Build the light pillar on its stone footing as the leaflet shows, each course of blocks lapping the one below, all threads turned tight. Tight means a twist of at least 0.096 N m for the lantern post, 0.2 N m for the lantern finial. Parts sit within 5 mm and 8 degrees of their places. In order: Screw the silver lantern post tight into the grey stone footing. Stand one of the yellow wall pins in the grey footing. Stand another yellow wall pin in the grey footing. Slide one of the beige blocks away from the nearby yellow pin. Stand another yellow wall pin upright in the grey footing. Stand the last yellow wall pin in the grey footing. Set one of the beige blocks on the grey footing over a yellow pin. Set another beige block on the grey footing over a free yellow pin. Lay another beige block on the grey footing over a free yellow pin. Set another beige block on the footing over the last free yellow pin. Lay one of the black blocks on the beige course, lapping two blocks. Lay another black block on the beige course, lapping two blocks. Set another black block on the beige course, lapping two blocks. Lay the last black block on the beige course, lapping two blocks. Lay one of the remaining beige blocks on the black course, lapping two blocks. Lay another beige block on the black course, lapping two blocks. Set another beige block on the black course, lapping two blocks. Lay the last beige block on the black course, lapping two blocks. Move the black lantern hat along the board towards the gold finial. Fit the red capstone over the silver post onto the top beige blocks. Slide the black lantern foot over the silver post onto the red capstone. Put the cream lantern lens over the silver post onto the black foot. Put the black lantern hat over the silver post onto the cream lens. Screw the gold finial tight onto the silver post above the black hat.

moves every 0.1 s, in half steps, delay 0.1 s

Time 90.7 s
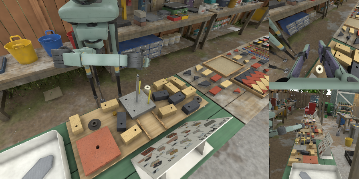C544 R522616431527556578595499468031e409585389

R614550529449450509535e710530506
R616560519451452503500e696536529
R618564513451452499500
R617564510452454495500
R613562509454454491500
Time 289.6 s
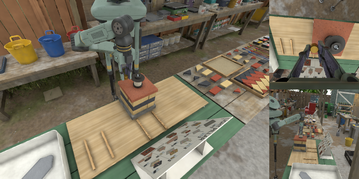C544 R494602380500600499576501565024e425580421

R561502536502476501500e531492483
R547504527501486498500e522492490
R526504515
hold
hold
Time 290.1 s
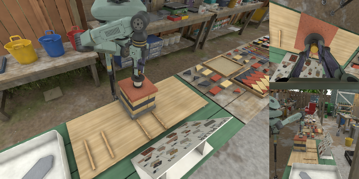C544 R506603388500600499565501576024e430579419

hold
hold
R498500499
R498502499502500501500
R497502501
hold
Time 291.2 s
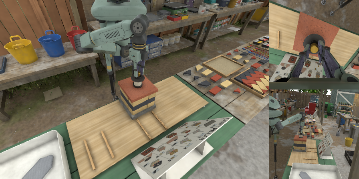C544 R505606388500600500565500576024e429580418

R500502500500548500500
R500502500500596500500e496454535
R500502500500620500500e496462531
R500502500500620500500e499488508
R500502500500620500500e499496502
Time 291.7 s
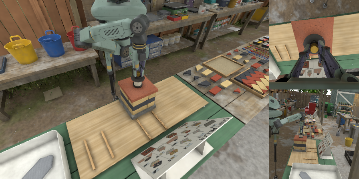C544 R505606388500600500595500531024e428574423

R500502500499618502500e501496503
R500500500499620502500e499500502
R498500499499618502500e499504497
R498500499499622502500e499498502
R500500500499622502500e499498502
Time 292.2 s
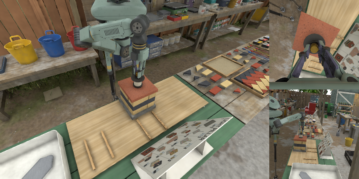C544 R505606388500600501572501430024e428574423

R500500500499622502500e501502498
R498500499499618502500e501502498
R498500499499618502500e500502500
R498500499499620502500e498496504
R498500499499620502500e499496502
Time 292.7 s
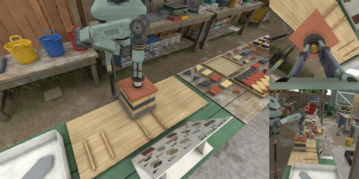C544 R506606388500600501470501404024e428574423

R498500499499622502500e499496502
R498500499499620502500e500500500
R498500499499622502500e501496503
R498500499499622502500e501498503
R498500499499620502500e502504496
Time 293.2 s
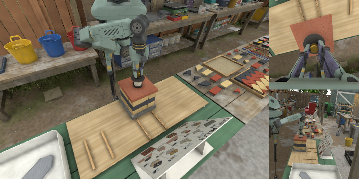C544 R506606388500600500402500483024e428574423

R498500499499620502500e503500499
R497500501501622503500e502496501
R497500501501618503500e501494503
R497500501501620503500e503498499
R499500502501620503500e502484510
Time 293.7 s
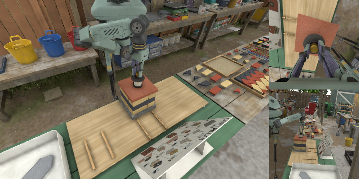C544 R505606388500600500448500585024e428574424

R499500502501612503500
R499500502500574500500
R500500500500526500500
hold
hold
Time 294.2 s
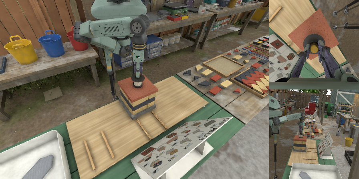C544 R505606388500600500510500599024e428568428

R499500502500500500520
hold
hold
hold
hold
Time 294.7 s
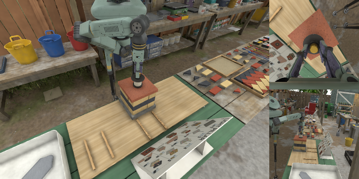C544 R505606388500600500511500599043e428568428

hold
R500500500500492500500
R500500500500450500500
R500500500502406501500e499550461
R501500498502384501500
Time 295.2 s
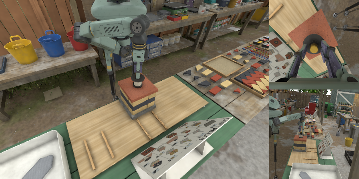C544 R505606388500600500487500599044e428573424

R501502498500378500500
R500500500500380500500e505544467
R499500502500380500500e504528480
R500500500502380501500e502506494
R500500500502378501500e500492504
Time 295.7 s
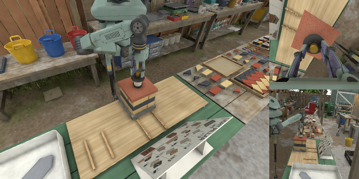C544 R505606388500600500410500543044e429583417

R500500500500380500500e500494504
R500500500500380500500e501504498
R500500500500378500500e501502498
R500500500501378498500e499498502
R500500500500378500500e501502498
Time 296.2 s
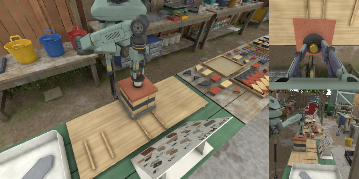C544 R505606388499600500421499439044e429582417

R500500500500378500500e501502498
R502500501502378501500e498494504
R500500500502380501500e500492504
R500500500500378500500e501502498
R500500500500376500500e499506497
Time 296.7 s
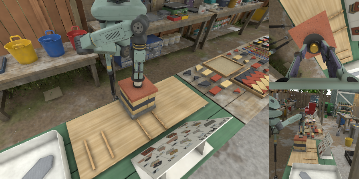C544 R505606388499600500519500402044e429582417

R500500500500376500500e500500500
R500500500502380501500e500500500
R500500500502380501500e502504496
R500500500500380500500e500500500
R500500500501376498500e498494506
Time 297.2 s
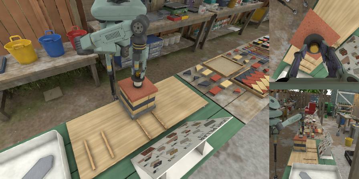C544 R505606388499600500599501485044e429583417

R500500500502380501500e501504498
R500500500500380500500e502506494
R500500500500386500500e503516488
R498500499500430500500
R500502500500474500500
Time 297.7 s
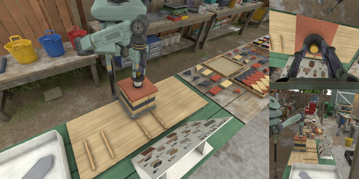C544 R505606388500600500568500574044e429584416

hold
hold
R500498500500500500460
R500500500500500500460
R500500500500500500460
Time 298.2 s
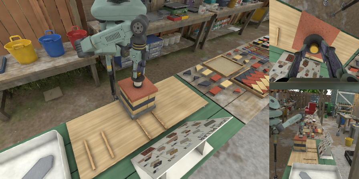C544 R505606388500600500559500581039e430585415

R500500500500500500464
hold
hold
hold
hold
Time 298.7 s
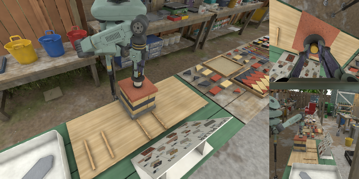C544 R505606388500600500559500581024e430585415

R500500500500508500500
R500500500500550500500
R500500500500594500500e491456531
R500500500500618500500
R500500500500622500500
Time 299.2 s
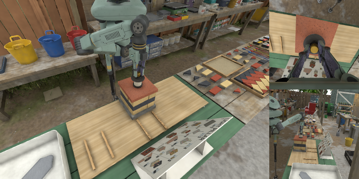C544 R505606388500600500582500557024e429581418

R500500500500624500500e497466527
R500500500500622500500e499492508
R501500498500620500500e500500500
R499500497499618502500e500500500
R498500499497622501500e499498502
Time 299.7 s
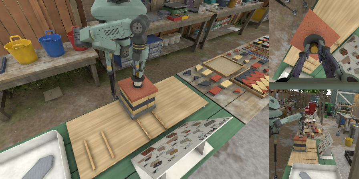C544 R505606388500600501588501452024e428574423

R498500499497624501500e499500502
R499500497498622499500e499504497
R498500499498622499500e499500502
R498500499497622501500e498498504
R498500499497622501500e498502499
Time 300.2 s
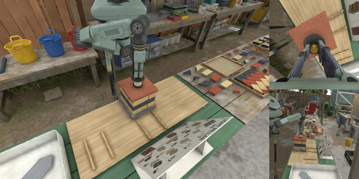C544 R506606388500600501496501400024e428574423

R498500499499622502500e500504496
R498500499499620502500e498502499
R498500499499624502500e500494506
R497500501499620502500e500494506
R497500501499620502500e500500500
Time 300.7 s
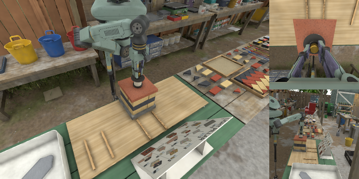C544 R506606388500600501405501470024e428574424

R497500501499620502500e501500498
R497500501499622502500e501500498
R497500501501620503500e503494503
R499500502501620503500e504496502
R499500502501622503500e502504494
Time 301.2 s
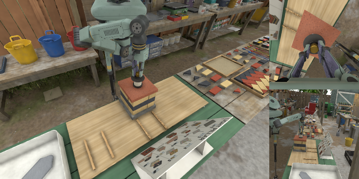C544 R505606387501600500422500563024e427574424

R499500502501620503500e503486508
R499500502501612503500
R499500502502572501500
R500500500500528500500
hold
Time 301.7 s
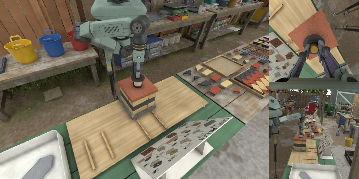C544 R505606388499600500508500600024e428569428

hold
R500500500500500500520
hold
hold
hold
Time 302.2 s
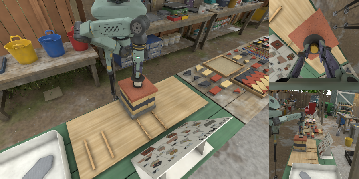C544 R505606388499600500511500599032e428568428

hold
hold
R500500500500492500500
R500500500500450500500e498530475
R500500500502406501500
